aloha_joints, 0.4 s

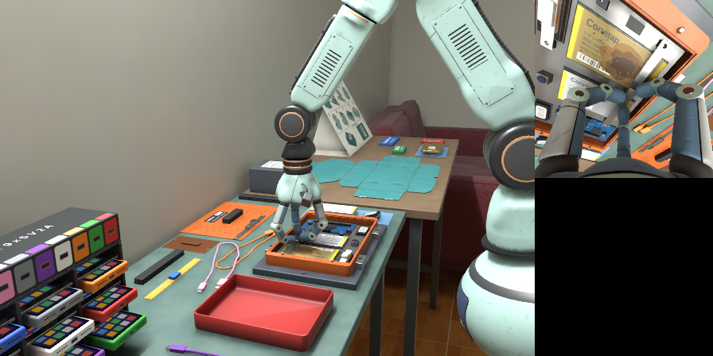R joints -5 15 122 -2 34 7, 364 36 31, -3 0 -100, 100 -1 -3, 23, tips 0 -7 132, 22 13 132, -22 13 132. Torso joints 192. Base. Camera 43 994 445, 37 -89 -26, -93 -37 -3
[-0.092, 0.268, 2.136, -0.028, 0.586, 0.126, 0.16, 0.000, -0.007, 0.132, 0.022, 0.013, 0.132, -0.022, 0.013, 0.132, 0.192, 0.000, 0.000, 0.000]

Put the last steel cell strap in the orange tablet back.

[-0.093, 0.262, 2.137, -0.028, 0.591, 0.127, 0.06, 0.000, 0.014, 0.111, -0.008, -0.005, 0.103, 0.007, -0.005, 0.103, 0.192, 0.000, 0.000, 0.000]
